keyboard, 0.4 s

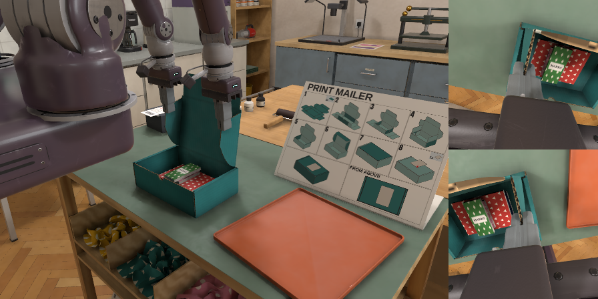R -5 313 852, 7 100 4, 69 -2 -72, 2. L -168 313 1001, 3 100 6, 78 2 -63, 2. Base. Camera 524, -1 41 91, 100 2 0

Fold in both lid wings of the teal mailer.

R> d15 f4 s22 i5 q26 x2 L> a23 f4 w14 i1 e26 l5 x2
